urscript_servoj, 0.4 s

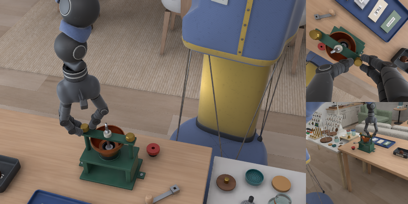R joints 133 31 -142 109 -55 26 -151, 749 -253 184, 0 0 -100, 65 -76 0, 17, tips 0 -20 177, 15 20 178, -15 19 178. Torso joints 583. Camera 1332 227 925, -68 -31 -67, -41 91 0
servoj([2.3209, 0.5453, -2.4715, 1.8974, -0.9554, 0.4502, -2.6433])
rq_move(226)
set_thumb([0.000, -0.020, 0.177])
set_index([0.015, 0.020, 0.178])
set_middle([-0.015, 0.019, 0.178])
set_torso([0.583])

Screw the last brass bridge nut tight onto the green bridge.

servoj([2.2650, 0.5926, -2.3709, 1.8850, -1.0531, 0.4220, -2.1766])
rq_move(255)
set_thumb([0.000, -0.013, 0.174])
set_index([0.015, 0.014, 0.176])
set_middle([-0.015, 0.013, 0.176])
